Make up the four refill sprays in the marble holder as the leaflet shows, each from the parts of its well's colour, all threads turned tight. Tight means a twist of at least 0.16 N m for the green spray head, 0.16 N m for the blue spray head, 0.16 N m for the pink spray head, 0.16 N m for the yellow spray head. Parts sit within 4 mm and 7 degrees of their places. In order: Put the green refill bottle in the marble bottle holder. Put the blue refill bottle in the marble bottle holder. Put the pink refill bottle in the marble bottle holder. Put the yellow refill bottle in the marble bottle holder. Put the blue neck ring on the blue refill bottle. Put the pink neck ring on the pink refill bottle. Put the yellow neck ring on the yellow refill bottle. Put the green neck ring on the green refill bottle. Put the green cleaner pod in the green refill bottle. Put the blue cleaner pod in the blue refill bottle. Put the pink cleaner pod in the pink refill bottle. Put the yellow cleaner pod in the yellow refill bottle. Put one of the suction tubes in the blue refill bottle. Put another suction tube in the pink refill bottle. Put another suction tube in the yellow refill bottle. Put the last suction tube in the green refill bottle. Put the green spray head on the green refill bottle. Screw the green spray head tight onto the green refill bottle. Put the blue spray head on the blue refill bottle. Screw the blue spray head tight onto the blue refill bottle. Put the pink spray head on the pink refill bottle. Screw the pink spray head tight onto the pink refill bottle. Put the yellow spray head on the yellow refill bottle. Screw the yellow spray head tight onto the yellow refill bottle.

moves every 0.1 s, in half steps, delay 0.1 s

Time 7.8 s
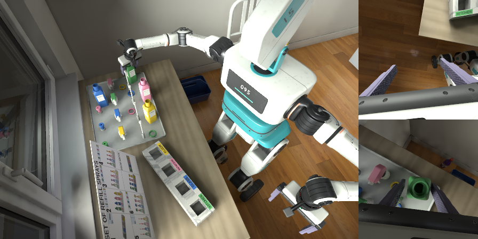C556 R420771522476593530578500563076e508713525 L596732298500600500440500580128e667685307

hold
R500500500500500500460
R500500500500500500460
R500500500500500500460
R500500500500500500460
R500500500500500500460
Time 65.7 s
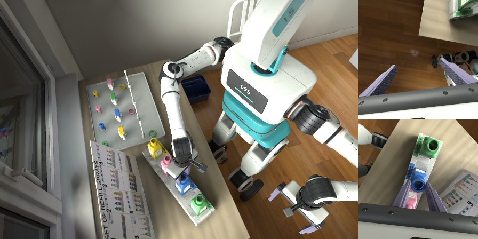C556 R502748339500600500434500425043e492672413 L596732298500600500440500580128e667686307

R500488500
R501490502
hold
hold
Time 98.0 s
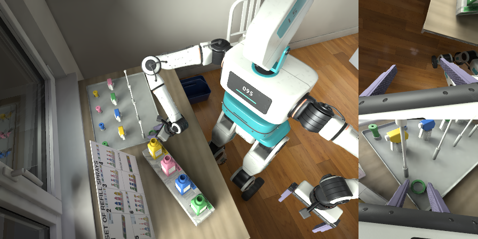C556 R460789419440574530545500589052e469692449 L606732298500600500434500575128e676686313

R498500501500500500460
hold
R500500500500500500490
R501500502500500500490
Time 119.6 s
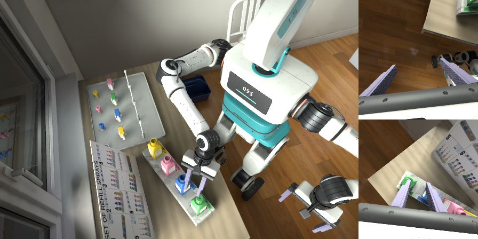C556 R510739324482593468414501551044e489665412 L606732298500600500434500575128e676686313

R417510572504520499500
R417510572503520497500
R415510573503520497500
R417512572504520499500
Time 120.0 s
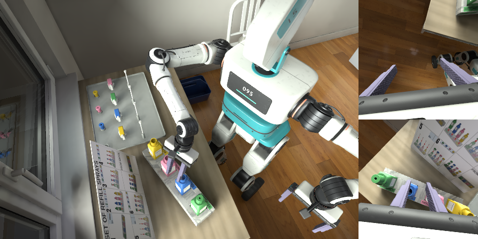C556 R491741340478594472423501564044e478665428 L606732298500600500434500575128e676686313

R417510572504520499500e475500564
R417510572503520497500e478500568
R417510572503518497500
R417510572503518497500
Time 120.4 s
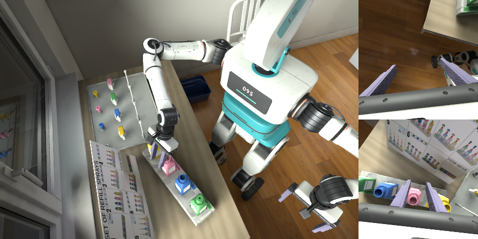C556 R472743356476595478434501575044e472666443 L606732298500600500434500575128e676686313

R417510572503520497500
R417510572503520497500
R417510572503520497500
R417510572503520497500
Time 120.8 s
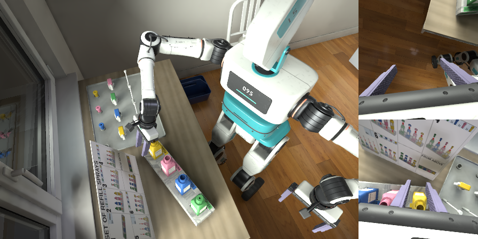C556 R454745372476596483445501584044e469669458 L606732298500600500434500575128e676686313

R417510572503520497500e500506544
R417510572503520497500
R418508570502520499500
R418510570502518499500
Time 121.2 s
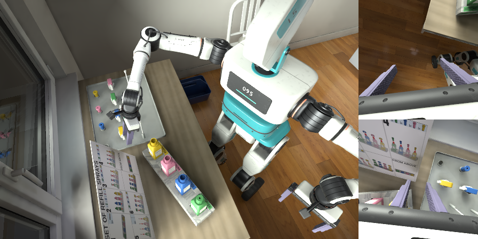C556 R433748390476596489460501592044e469672470 L606732298500600500434500575128e676686313

R417510572502518499500
R417510572503520497500
R418508570503520497500
R418510570502520499500e500506503
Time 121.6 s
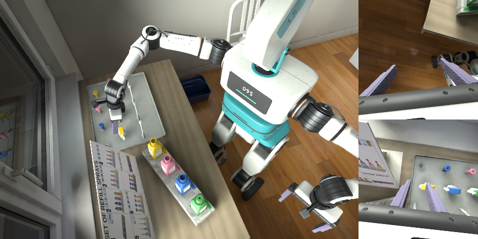C556 R417750404477597493472500596044e469674474 L606732298500600500434500575128e676686313

R418512570502520499500
R423520567502518499500
R430538560502516499500
R441556548500514500500
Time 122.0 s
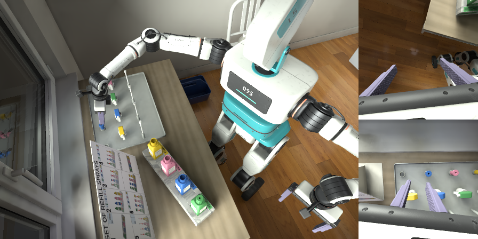C556 R400753420479598497486500599044e469677473 L606732298500600500434500575128e676686313

R461574532500508500500
R479576515501504502500
R491562505
R497540500
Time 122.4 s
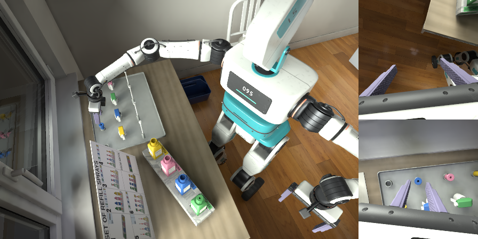C556 R391769428480598499494500600044e468687465 L606732298500600500434500575128e676686313

R500518500
hold
hold
hold
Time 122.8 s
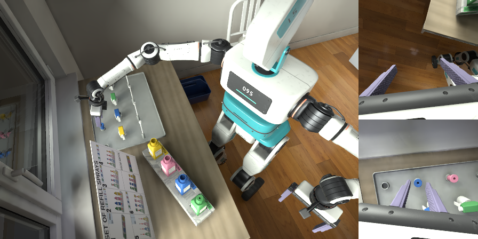C556 R390773428479598499494499600044e468689465 L606732298500600500434500575128e676686313

R500522500
R498542501499500498500
R499542498
R499528498
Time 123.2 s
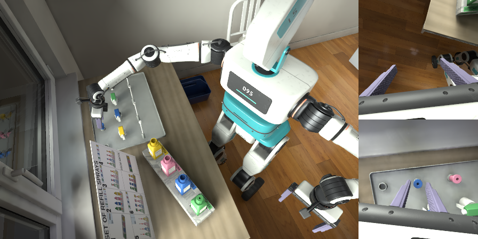C556 R390779428480598499494500600044e468691463 L606732298500600500434500575128e676686313

R500514500
hold
hold
hold
R500500500500502500460
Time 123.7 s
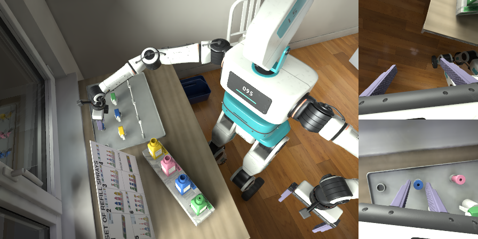C556 R390782428480598499494500600044e468694462 L606732298500600500434500575128e676686313

R500500500500502500460
R500500500500500500460
hold
R500500500500500500460
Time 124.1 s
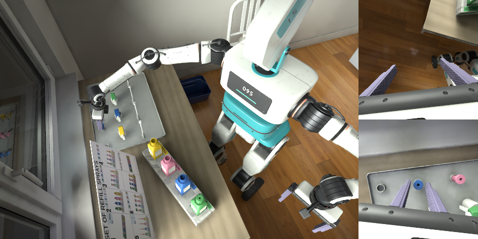C556 R390782428480598499494500600041e468694462 L606732298500600500434500575128e676686313

hold
R500496500
R502472499
R503442497
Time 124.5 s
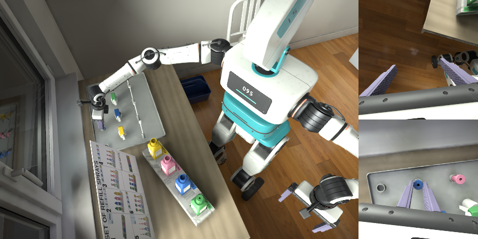C556 R390781428480598499494500600026e468694462 L606732298500600500434500575128e676686313

R514416489
R531408477
R552420462e504446533
R567438450e506450523
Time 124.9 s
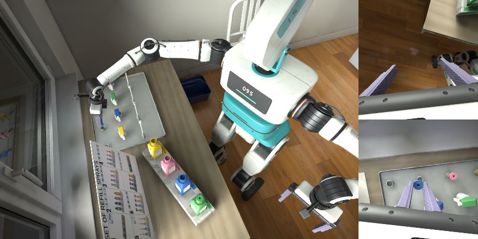C556 R395763424479598499494500600026e468681471 L606732298500600500434500575128e676686313

R578456441e506466516
R584468435e504476505
R584474433e502480493
R586476434e501480486
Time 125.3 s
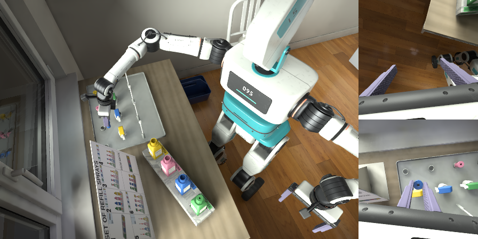C556 R410754412479598499494500600026e469675473 L606732298500600500434500575128e676686313

R584474433e502478480
R586474434e501478470
R586474434
R583474434
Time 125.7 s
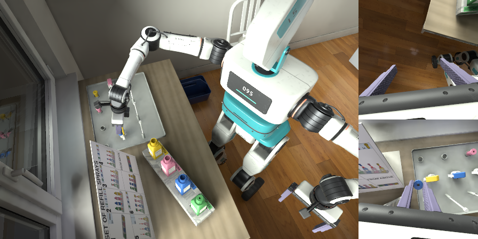C556 R429748398479598499495500600026e469671468 L606732298500600500434500575128e676686313

R583474434
R586474434
R586472434
R586472434e514472439
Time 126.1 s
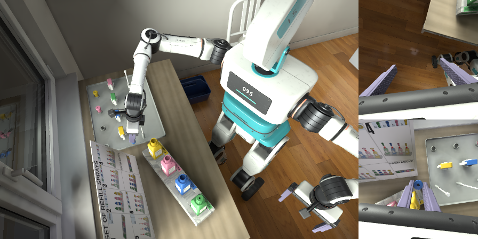C556 R447742383479598499495500600026e470667458 L606732298500600500434500575128e676686313

R584474433
R583474434
R584474435
R584472435
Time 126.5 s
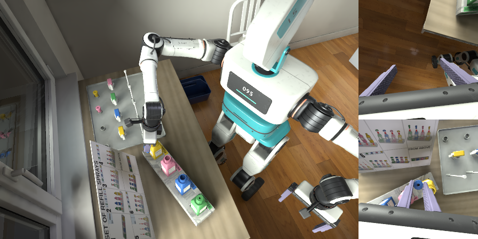C556 R466736368479598499495500600026e474661443 L606732298500600500434500575128e676686313

R584474435
R584474433
R584474433
R581476435e553484430
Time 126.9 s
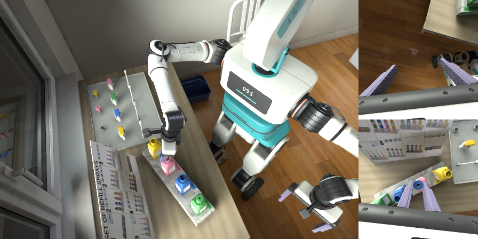C556 R485730354479598499495500600026e481658427 L606732298500600500434500575128e676686313

R577496442
R564516449
R537534469
R511540491
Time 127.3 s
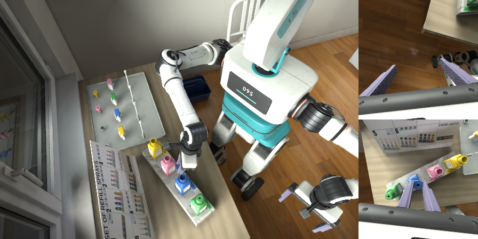C556 R501729340479598499495499600026e492658412 L606732298500600500434500575128e676686313

R498526501
hold
hold
hold
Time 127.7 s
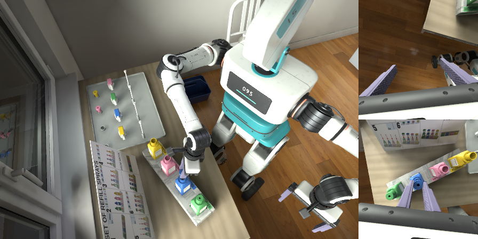C556 R503735339480598499494500600026e492660411 L606732298500600500434500575128e676686313

R500508500
R502514499500498500500
R502514499
R500510500
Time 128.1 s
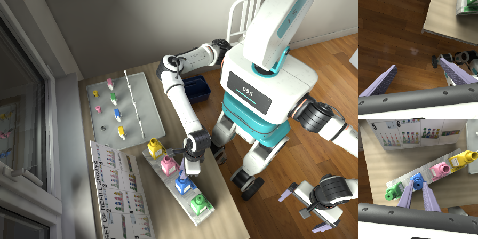C556 R503737339480598499494500600026e492661410 L606732298500600500434500575128e676686313

R500514500
R500516500
R500512500
hold
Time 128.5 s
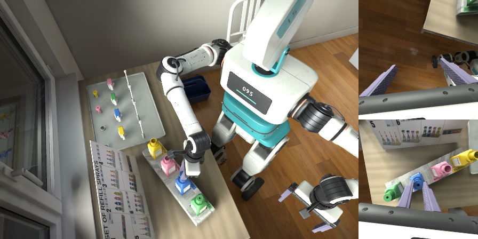C556 R503740339480598499494500600026e492662410 L606732298500600500434500575128e676686313

hold
hold
R500516500
R500532500
R500534500
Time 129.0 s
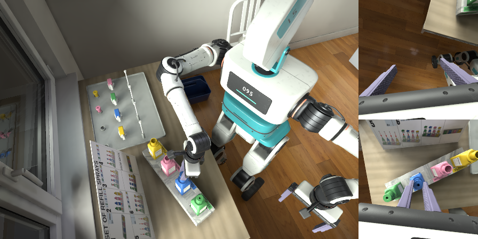C556 R503742339480598499494500600026e491664410 L606732298500600500434500575128e676686313

R500524500
R500512500
R500504500
hold
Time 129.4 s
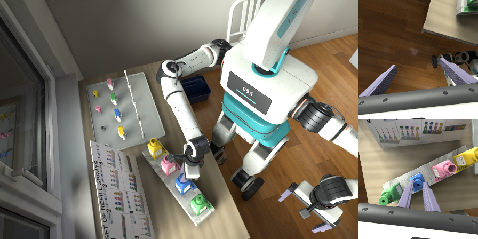C556 R503747339480598499494500600026e491666409 L606732298500600500434500575128e676686313

hold
R500500500500500500518
hold
hold
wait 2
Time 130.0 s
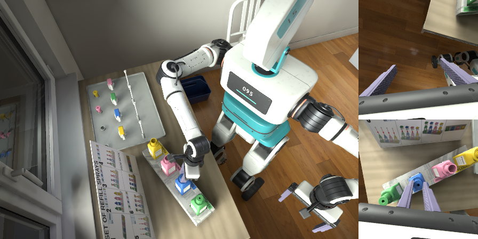C556 R503747339479598499494500600036e491666409 L606732298500600500434500575128e676686313

hold
R500496500
R500474500
R495450504
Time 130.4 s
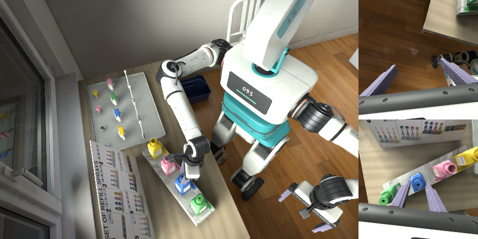C556 R503744339480598498493500600044e491665410 L606732298500600500434500575128e676686313

R474448524501502502500
R451460548500502503500
R433484563500502503500
R425502570500502503500e455488571
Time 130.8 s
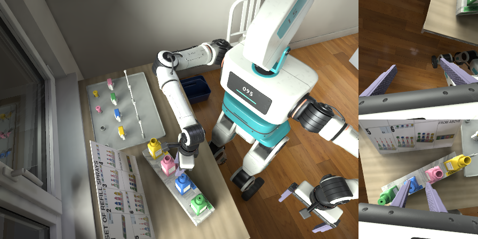C556 R495736346478598498494501600044e487660416 L606732298500600500434500575128e676686313

R424512571501502502500
R424510571503502503500
R425512572501504504500
R423512574
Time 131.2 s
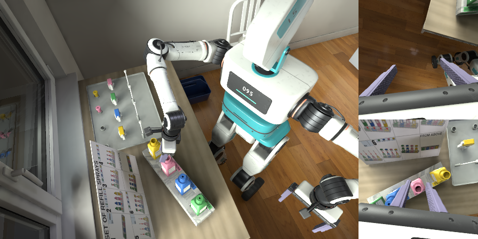C556 R476739364475597499496500600044e476660437 L606732298500600500434500575128e676686313

R422510572501502502500
R424510571501504504500e482506575
R425512572e486508574
R425510572503502503500e489512571
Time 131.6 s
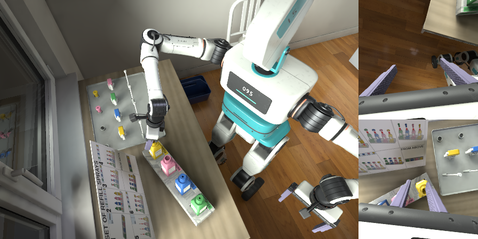C556 R460741380473596499498501600044e471662455 L606732298500600500434500575128e676686313

R422510572501502504500e493512570
R424510571501504504500e496514568
R424510571e500516565
R424512571501502504500e503516563
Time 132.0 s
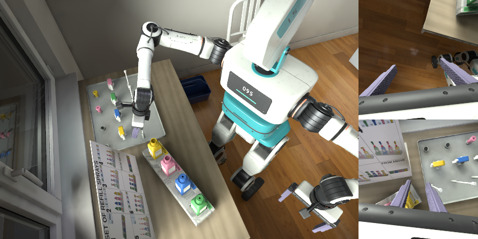C556 R445743394472596500500500600044e470664467 L606732298500600500434500575128e676686313

R424510571e505516556
R425510572501502504500
R422510572501504504500
R422512572500504503500
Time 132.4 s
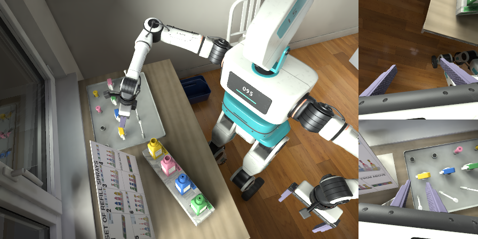C556 R428745411469595500501500600044e471668480 L606732298500600500434500575128e676686313

R424512571500502503500
R425512572501502504500
R424510571501504504500
R424510571501504504500e507504518
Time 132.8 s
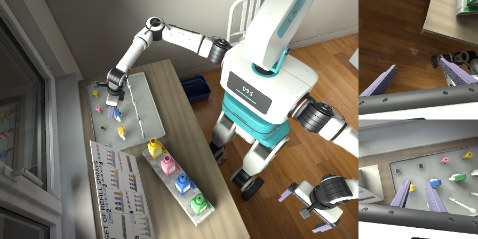C556 R411748427467594501503500600044e473673488 L606732298500600500434500575128e676686313

R424510571501502504500
R424508571499502506500
R425512572
R428518570501502504500
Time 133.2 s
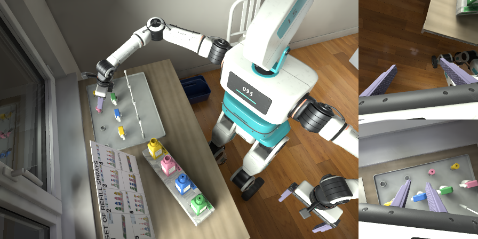C556 R395750443465594502505500600044e474675491 L606732298500600500434500575128e676686313

R434536562501504504500
R443552550
R460568533
R477578519501500504500
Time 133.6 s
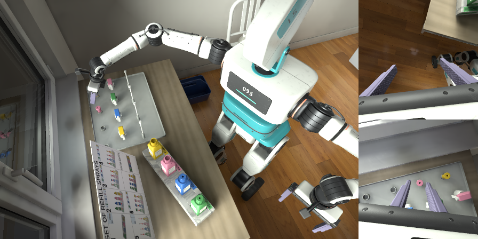C556 R381759456464593502507500600044e472680487 L606732298500600500434500575128e676686313

R491566508
R498546501
R500524497
hold
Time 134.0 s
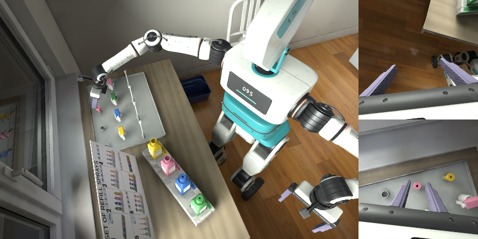C556 R379772458462593503507500600044e471686484 L606732298500600500434500575128e676686313

R500500500
hold
R500502500
R500516500
R500528500
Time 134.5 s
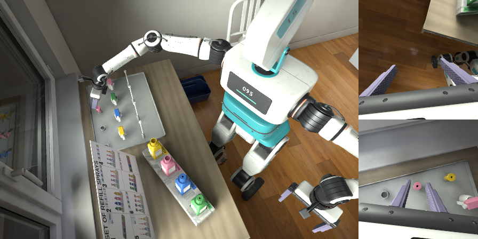C556 R379774458462593503507500600044e470687483 L606732298500600500434500575128e676686313

R500532500
R500528500
R500522500
R500516500
